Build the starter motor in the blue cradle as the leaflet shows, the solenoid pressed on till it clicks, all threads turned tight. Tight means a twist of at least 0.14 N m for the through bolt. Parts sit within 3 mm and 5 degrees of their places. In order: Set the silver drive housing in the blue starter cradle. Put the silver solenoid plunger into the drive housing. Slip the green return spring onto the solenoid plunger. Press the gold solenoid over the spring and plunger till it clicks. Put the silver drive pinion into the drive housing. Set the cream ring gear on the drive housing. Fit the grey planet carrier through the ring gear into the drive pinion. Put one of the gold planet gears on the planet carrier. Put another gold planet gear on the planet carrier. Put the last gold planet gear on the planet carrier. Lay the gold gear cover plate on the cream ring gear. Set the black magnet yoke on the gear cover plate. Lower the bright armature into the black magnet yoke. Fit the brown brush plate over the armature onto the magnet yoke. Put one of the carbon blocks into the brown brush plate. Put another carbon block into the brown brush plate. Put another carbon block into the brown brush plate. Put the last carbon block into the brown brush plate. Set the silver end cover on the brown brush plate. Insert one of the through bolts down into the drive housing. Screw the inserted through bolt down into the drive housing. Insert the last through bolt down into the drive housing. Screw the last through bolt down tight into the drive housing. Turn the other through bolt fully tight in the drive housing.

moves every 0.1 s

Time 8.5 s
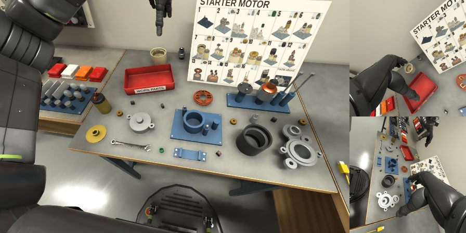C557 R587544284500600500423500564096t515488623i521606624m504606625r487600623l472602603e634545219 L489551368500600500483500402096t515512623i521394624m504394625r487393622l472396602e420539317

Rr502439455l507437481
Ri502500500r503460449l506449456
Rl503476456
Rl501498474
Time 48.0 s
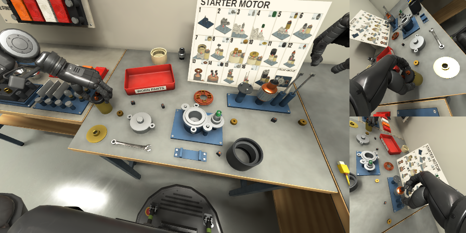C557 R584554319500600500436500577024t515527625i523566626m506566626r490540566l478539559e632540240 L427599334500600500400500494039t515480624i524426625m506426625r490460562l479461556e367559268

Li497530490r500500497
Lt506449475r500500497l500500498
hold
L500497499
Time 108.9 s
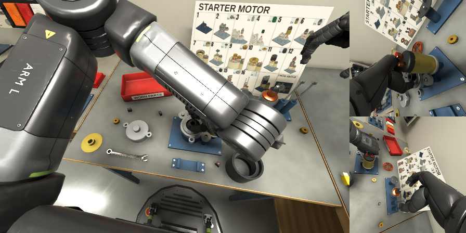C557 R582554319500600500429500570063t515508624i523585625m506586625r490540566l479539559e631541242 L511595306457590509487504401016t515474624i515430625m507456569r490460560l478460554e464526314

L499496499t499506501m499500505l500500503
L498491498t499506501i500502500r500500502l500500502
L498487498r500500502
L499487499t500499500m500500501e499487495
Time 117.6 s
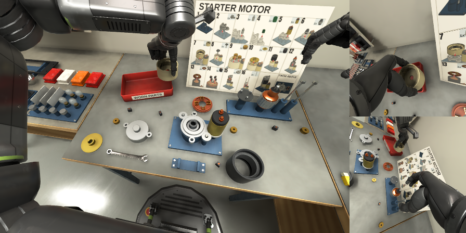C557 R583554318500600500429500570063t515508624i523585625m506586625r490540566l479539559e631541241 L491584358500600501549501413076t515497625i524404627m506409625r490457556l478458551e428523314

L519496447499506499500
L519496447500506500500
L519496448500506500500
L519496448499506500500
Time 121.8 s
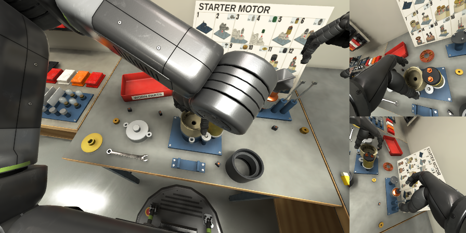C557 R582554319500600500429500570063t515508624i523585625m506586625r490540566l479539559e631541242 L511582305502600501529500404095t515508624i523397625m507398626r490459565l478460558e448513311

hold
Ll500501501
hold
R498500500t500497500i500503500m500503500 L498499500500501500500
R492507503 L494496503501504500500
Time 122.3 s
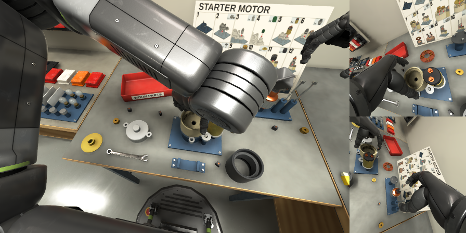C557 R582555319500600500429500570065t515507624i523587626m506587625r490540566l479539559e631541242 L510582305502600501529500404094t515508624i523399626m507398626r490459566l478461560e448513311

R484516507 L487493506501508500500
R474527513500499500500t500499500 L479490511500512500500
R468533516 L473487514500516500500e450500496
R465538518501499501500 L470486516500518500500
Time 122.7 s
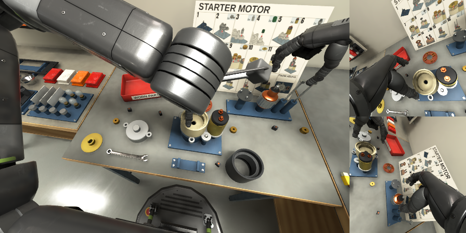C557 R572567325500600500428500569068t515505624i523588625m506588625r490540566l479539559e630544247 L502577310502600501510501401094t515508624i523399626m507398626r490459566l478461560e433513310

R465539518501498501500 L469485516500519500500
R467538517 L470485516500519500500
R470534516501499500500e492509520 L470485516501519500500
R480527510e494506513 L470485516501518501500
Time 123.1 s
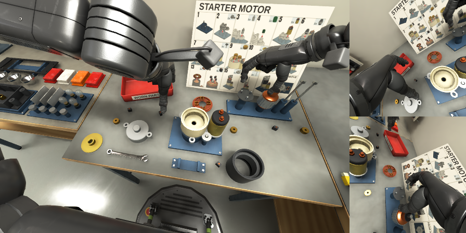C557 R559582332499600501427499568068t515505624i523588625m506588625r490540566l479539559e627548256 L490572317502600501483501401094t515508624i523399626m507398626r490459566l478461560e409518305

R489520505e497507507 L469484516500519501500
R496511501501500501500e500504501 L470484516500519500500
L470485516500519500500
L470485517501519501500
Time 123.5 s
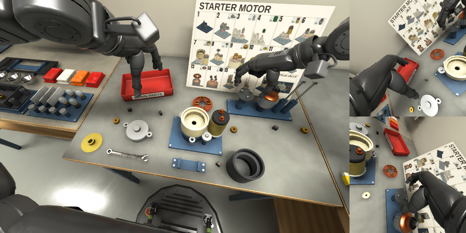C557 R558586333498600502426498568068t515505624i523588625m506588625r490540566l479539559e626549257 L478565324502600500458501409094t515508624i523399626m507398626r490459566l478461560e390526295

L470486517501519501500
L470485517500519501500
L470485516500519500500
L471485516500519500500e485510484
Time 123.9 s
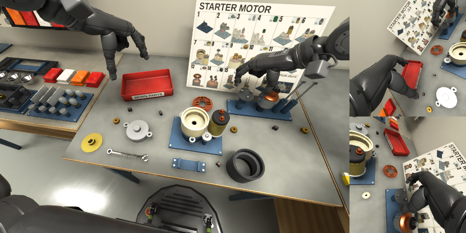C557 R558586333498600502426498568068t515505624i523588625m506588625r490540566l479539559e626549257 L466560331502600500435501424094t515508624i523399626m507398626r490459566l478461560e379534287

L471485516501519501500e489508488
L471484516501519501500e493505492
L471486516500519501500
L473487515500518501500
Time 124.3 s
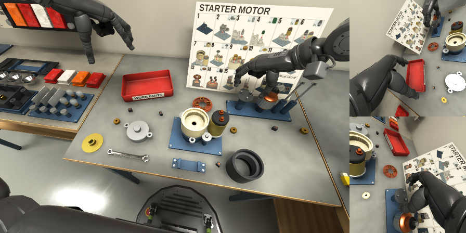C557 R558587333498600502427498568068t515505624i523588625m506588625r490540566l479539559e626549257 L454555339501600499417500444094t515508624i523399626m507398626r490459566l478461560e376537284

L476490513501517501500
L483497509501513500500
L491504504500509500500
L497504501
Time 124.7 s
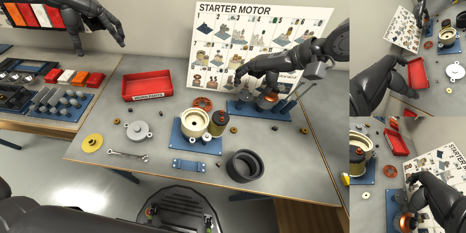C557 R558587333498600502426498568068t515505624i523588625m506588625r490540566l479539559e626549257 L448554342501600500409501458094t515508624i523399626m507398626r490459566l478461560e376539284

hold
hold
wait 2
R501499499 L501499499
R502499499
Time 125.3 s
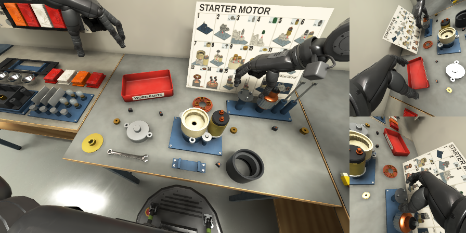C557 R558587333498600502426498568068t515505624i523588625m506588625r490540566l479539559e626549257 L448555342501600500409500458094t515508624i523399626m507398626r490459566l478461560e376539284

hold
L501499499
hold
hold
R500505499
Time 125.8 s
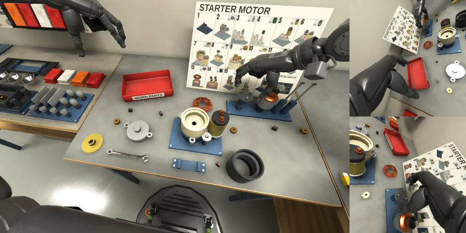C557 R558587333498600502427498568068t515505624i523588625m506588625r490540566l479539559e626549257 L448555343501600500409500458094t515508624i523399626m507398626r490459566l478461560e376539284

R500511500
R500516500
R500515499
R500512499
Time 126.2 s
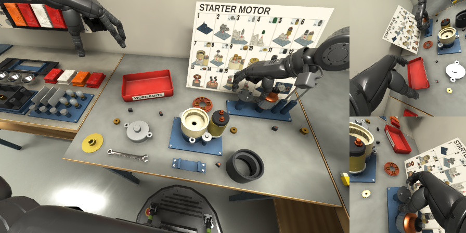C557 R558593333498600501426498568068t515505624i523588625m506588625r490540566l479539559e626552257 L448555343501600500409500458094t515508624i523399626m507398626r490459566l478461560e376539284

R500508499
R500504499
hold
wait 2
Rt500505500i500496500m500495500
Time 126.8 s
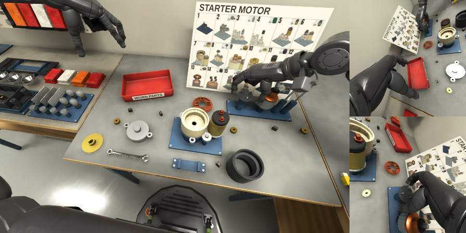C557 R558595333498600502426498568068t515505624i523588625m506588625r490540566l479539559e627553257 L448555343501600500409500458094t515508624i523399626m507398626r490459566l478461560e376539284

hold
Ri500495500m500495500
Rt500504500i500495500m500495500
Rt500504500i500495500m500495500
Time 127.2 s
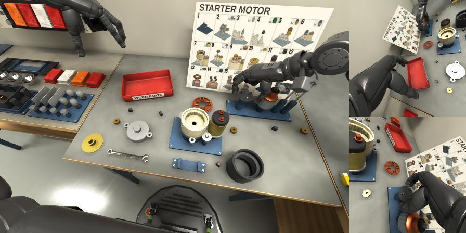C557 R558595333498600502426498568058t515510624i523583625m506583625r490540566l479539559e627553257 L448555343501600500409500458094t515508624i523399626m507398626r490459566l478461560e376539284

Rt500504500i500495500m500495500
Rt500504500i500495500m500495500
Rt500504500i500495500m500495500
Rt500499500i500495500m499500500
Rt500503500i500499500m500499500
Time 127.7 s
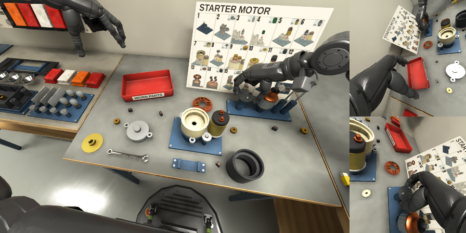C557 R558595333498600502426498568050t515512625i524576626m506578626r490540566l479539559e627553257 L448555343501600500409500458094t515508624i523399626m507398626r490459566l478461560e376539284

Rt501509499i500498499m500497499r500500497l500500498
Rt501511499m500496499l501500497
Ri500496499m500495499r500500497
Rt500509499i499495500r500500497l501501497
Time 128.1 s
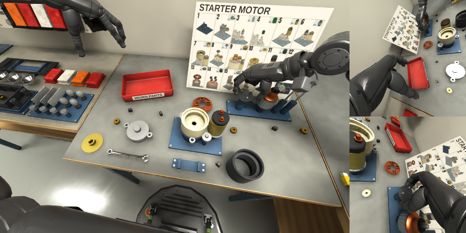C557 R558595333498600502426498568048t515515624i524577625m506577625r490540563l479539557e627553257 L448555342501600500409500458094t515508624i523399626m507398626r490459566l478461560e376539284

Rr500500497
Rm500495499l500500498
Rr500500497l500500498
R501497499
R501488499
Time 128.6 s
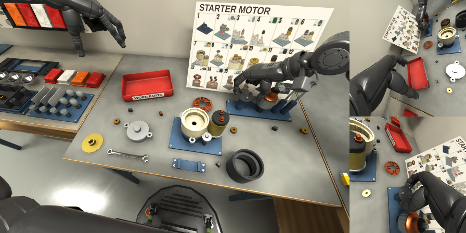C557 R558595333498600501426498568048t515514624i523577626m506577625r490540559l479540554e627553257 L448555342501600500409500458094t515508624i523399626m507398626r490459566l478461560e376539284

R500477499i500495499r500501498l500501498
R500469499
R500463499
R498462498r499501499l500501499
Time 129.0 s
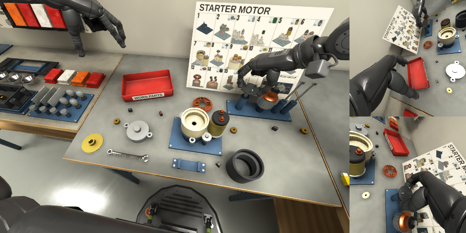C557 R558584333498600502427498568047t515514624i524576625m506577625r491541557l478541552e626549258 L448555342501600500409500458094t515508624i523399626m507398626r490459566l478461560e376539284

R493464495
R479472487
R464481478r500501499e493484509
R455486472
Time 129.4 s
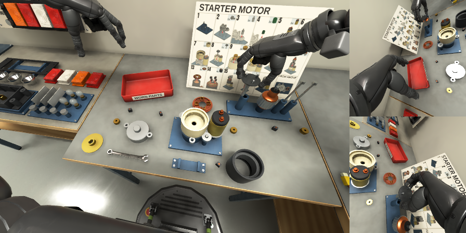C557 R550573328498600502427498568047t515514624i524576625m506577625r490542557l478542551e624544260 L448555342501600500409500458094t515508624i523399626m507398626r490459566l478461560e376539284

R452487471
R452486471
R453487471
R453487471
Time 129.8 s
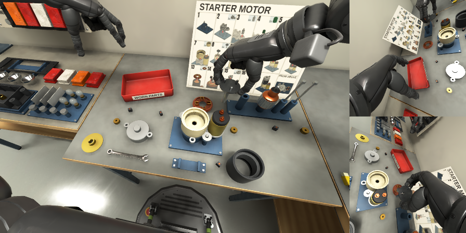C557 R533568318499600502427498568047t515514624i524576625m506577625r490542556l478542551e619537267 L448554342501600500409500458094t515508624i523399626m507398626r490459566l478461560e376539284

R454488471500501500500e476476522
R459493474e476479520
R467500479e479484516
R480508486
